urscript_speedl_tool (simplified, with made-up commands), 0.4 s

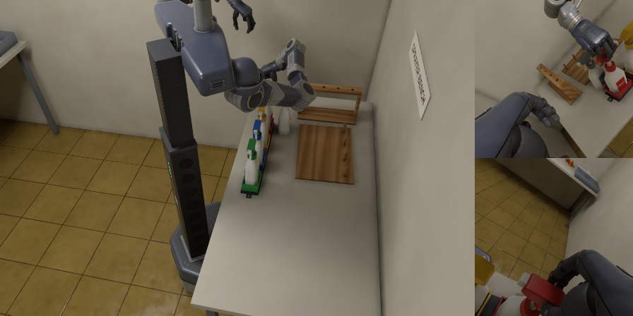R 109 1062 1524, -3 100 -5, -94 -1 33, 20, tips 15 28 124, 23 63 125, 5 63 125, -10 43 56, -22 42 51. L 4 916 1815, 0 100 1, -89 0 45, 49, tips 15 -15 124, 23 -78 126, 6 -79 125, -10 -40 66, -22 -40 59. Base. Camera 1331, -2 71 71, 100 3 0

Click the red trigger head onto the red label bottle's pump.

right: speedl(in_tool([0.000, -0.001, 0.012, 0.00, 0.00, 0.00]), a=5)
right: rq_move(243)
right: set_thumb([0.000, 0.000, 0.000])
right: set_index([0.000, 0.000, 0.000])
right: set_middle([0.000, 0.000, 0.000])
right: set_ring([0.000, 0.000, 0.000])
right: set_little([0.000, 0.000, 0.000])
left: speedl(in_tool([0.000, 0.000, 0.000, 0.00, 0.00, 0.00]), a=5)
left: rq_move(125)
left: set_thumb([0.000, 0.000, 0.000])
left: set_index([0.000, 0.000, 0.000])
left: set_middle([0.000, 0.000, 0.000])
left: set_ring([0.000, 0.000, 0.000])
left: set_little([0.000, 0.000, 0.000])
set_base([0.000, 0.000, 0.000])
